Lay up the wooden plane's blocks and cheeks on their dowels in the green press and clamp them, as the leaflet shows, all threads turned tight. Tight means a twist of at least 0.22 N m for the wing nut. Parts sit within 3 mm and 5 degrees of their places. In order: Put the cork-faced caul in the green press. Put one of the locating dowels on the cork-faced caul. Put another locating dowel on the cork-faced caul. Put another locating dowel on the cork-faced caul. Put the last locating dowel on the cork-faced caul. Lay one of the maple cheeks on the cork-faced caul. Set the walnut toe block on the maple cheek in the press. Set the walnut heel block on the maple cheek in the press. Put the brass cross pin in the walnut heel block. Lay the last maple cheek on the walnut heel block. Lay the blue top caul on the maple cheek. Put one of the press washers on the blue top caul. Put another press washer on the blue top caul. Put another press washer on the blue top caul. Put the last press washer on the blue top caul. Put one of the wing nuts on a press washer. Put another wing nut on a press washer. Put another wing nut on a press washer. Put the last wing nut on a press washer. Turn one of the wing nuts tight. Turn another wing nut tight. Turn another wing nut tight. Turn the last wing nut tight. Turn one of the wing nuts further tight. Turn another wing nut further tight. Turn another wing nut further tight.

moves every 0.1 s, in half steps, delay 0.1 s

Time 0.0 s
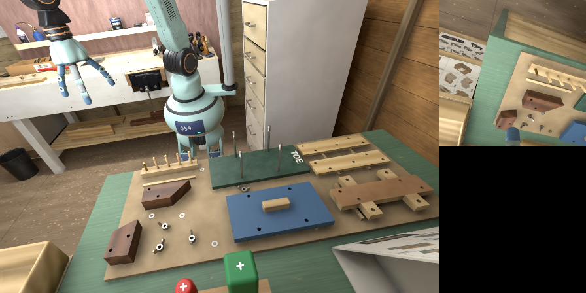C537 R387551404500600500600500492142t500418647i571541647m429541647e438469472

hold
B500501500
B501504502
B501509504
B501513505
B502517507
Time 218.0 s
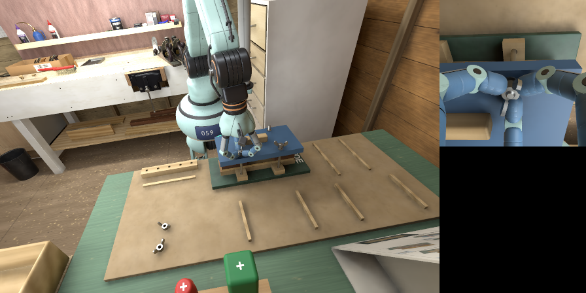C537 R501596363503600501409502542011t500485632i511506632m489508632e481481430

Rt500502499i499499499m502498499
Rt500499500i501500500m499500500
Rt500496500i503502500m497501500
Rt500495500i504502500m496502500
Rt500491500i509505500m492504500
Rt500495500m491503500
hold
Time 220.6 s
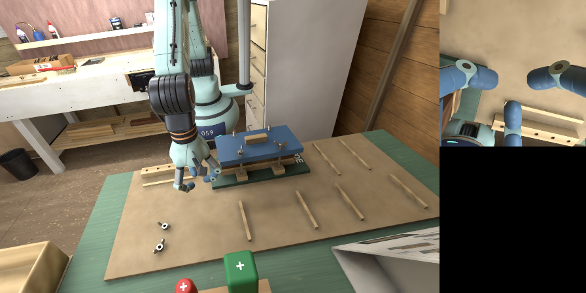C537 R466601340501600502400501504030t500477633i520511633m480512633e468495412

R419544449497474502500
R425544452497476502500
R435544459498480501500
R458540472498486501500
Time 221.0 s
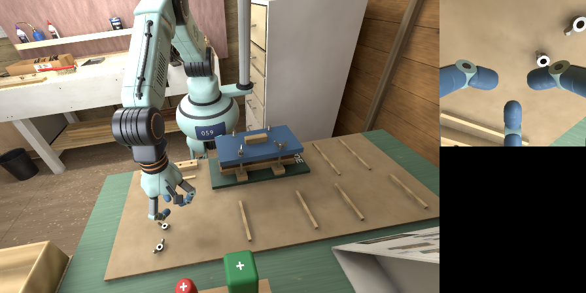C537 R449611329500600501401500485030t500477633i520511633m480512633e460507403

R478536484498492501500
R491522495
hold
hold
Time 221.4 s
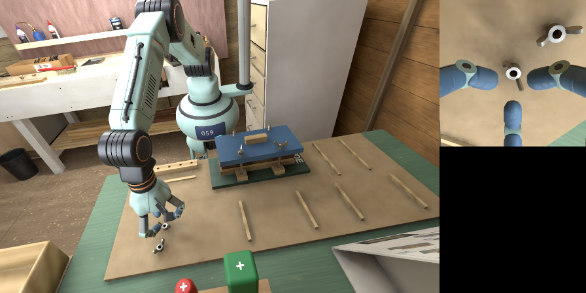C537 R444617326500600501402500479030t500477633i520511633m480512633e459511400

hold
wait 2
R503500500
hold
hold
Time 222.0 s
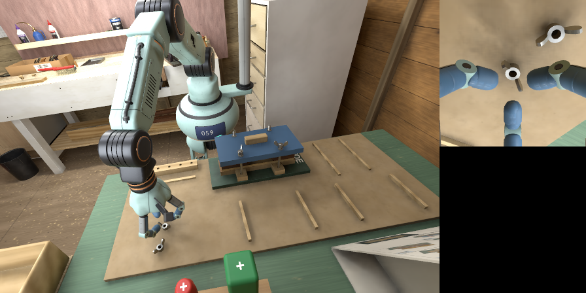C537 R445617326500600500402500480030t500477633i520511633m480512633e459511400

hold
R500512500
R499526498
R499530498
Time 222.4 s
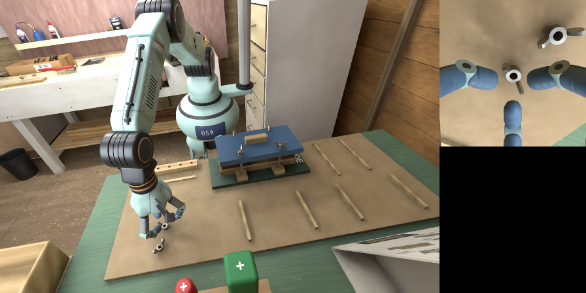C537 R445620326500600500402500480030t500477633i520511633m480512633e459512399

R499526498
R500520500
R501516502
hold
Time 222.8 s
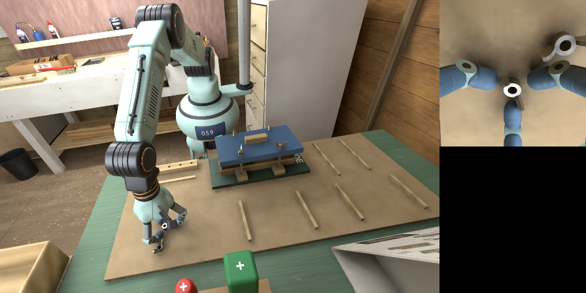C537 R444624326500600500402500480030t500477633i520511633m480512633e458515398

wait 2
Rt500505500i496498500m504497500
hold
Ri495497500m504497500
Rt500504500i496497500m505498500
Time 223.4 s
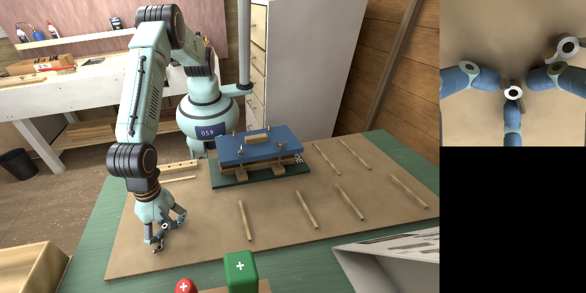C537 R445624326500600500402500480023t500481633i517510633m483510633e458515398

Ri496497500m505498500
Rt500504500i495497500m505498500
Rt500504500i495498500m505497500
Rt500505500i500500499m500500499
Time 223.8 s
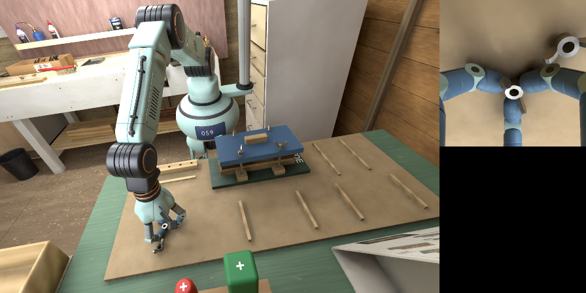C537 R445624326500600500402500480014t500485633i514507633m487507633e458515398

R500502500500502500500t500501499i497499498m502499498
Rt500502497i494497496m506497496
Rt500504496i490494494m510495494
Rt500505496i489494493m510495494
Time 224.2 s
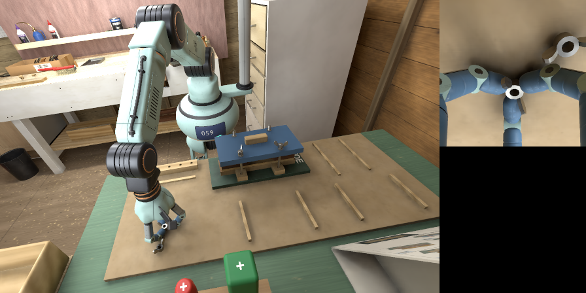C537 R444624326500600500402500481012t500486632i513507633m488506632e458515398

Rm509496494
Rm509497495
hold
hold
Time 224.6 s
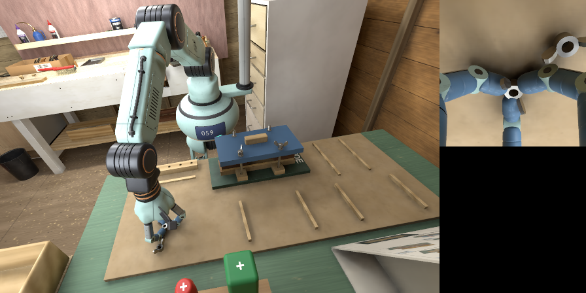C537 R444624326500600500402500481011t500487631i513506632m489505632e458515398

R500490500
R500476500
R500462500
R500450503
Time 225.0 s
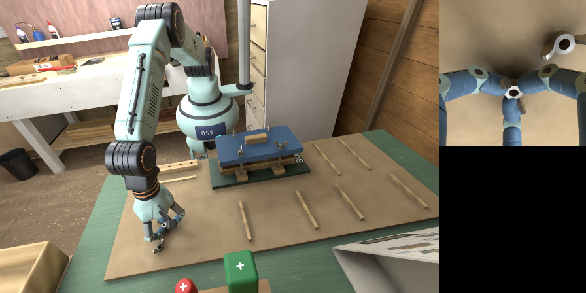C537 R444621326500600500402500481011t500487631i513506632m489506632e459512399

R505430506
R515416516
R535428539
R553450562
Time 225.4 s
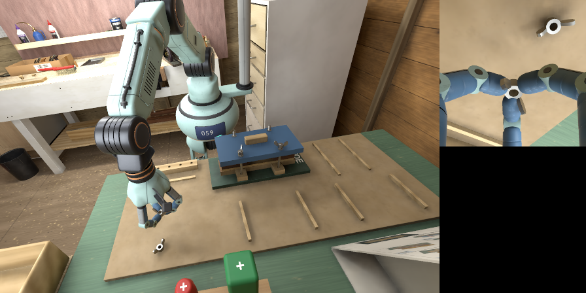C537 R447605329500600500402500481011t500487631i513506632m489506632e461501407

R563468575
R569474578
R567478580
R567478580
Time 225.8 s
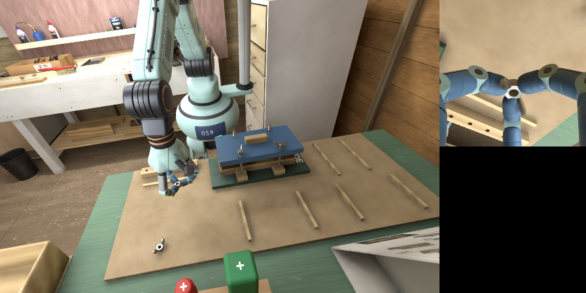C537 R459599343499600499402499480011t500487631i513506632m489506632e467490417

R570478580t500504498m510498494
R569478578
R569478578
R569480578
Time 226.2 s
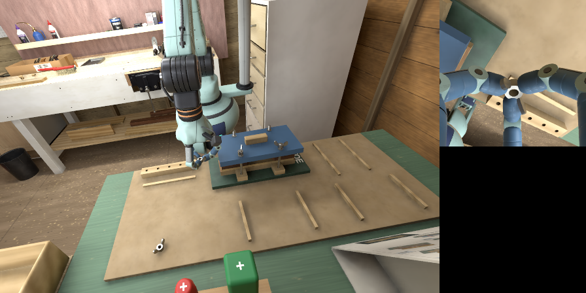C537 R475594363499600499402499480011t500487632i513506632m489506632e473478434

R569480578
R567478577
R563482575
R557488567
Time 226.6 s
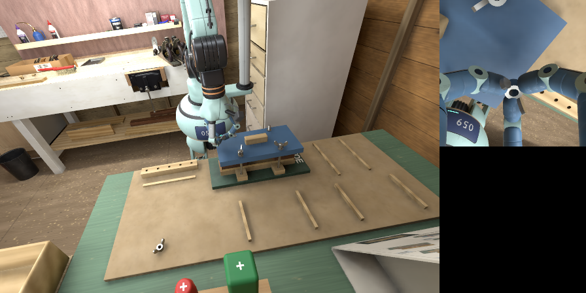C537 R490589380499600499402499480011t500487632i513506632m489506632e476472448

R541502546
R526516528
R511514511
hold
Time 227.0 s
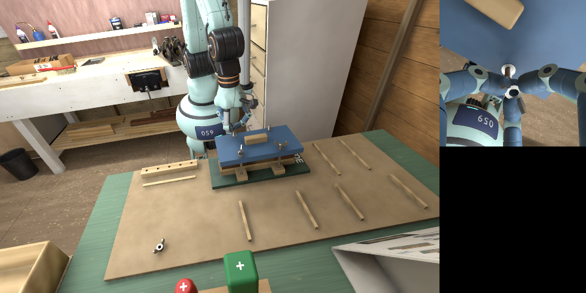C537 R498590389499600500402499481011t500487632i513506632m489506632e477471451

R500500500
hold
hold
R500504500497500500500
